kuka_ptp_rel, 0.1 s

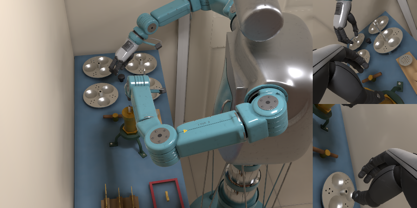R joints 41 66 -53 104 71 -33 -25, 506 -301 152, 34 -5 -94, 61 77 18, 28, tips 15 25 124, 24 68 125, 6 68 125. L joints 79 15 -91 94 69 -50 12, 431 -80 177, 0 0 -100, -34 94 0, 59, tips 22 -12 124, 24 -86 125, 6 -86 125. Torso joints 417. Base. Camera 344 1092 1386, 0 -70 -72, -100 0 0

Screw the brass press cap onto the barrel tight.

R: PTP_REL {A1 -0.01, A2 0.02, A3 0.00, A4 -0.03, A5 0.07, A6 0.03, A7 -0.07}
R: GRIP(28.3)
L: PTP_REL {A1 -0.07, A2 1.49, A3 0.23, A4 0.39, A5 0.50, A6 0.15, A7 -0.83}
L: GRIP(67.1)
L: SET_thumb({thumb_x -1.2, thumb_y 0.3, thumb_z -0.3})
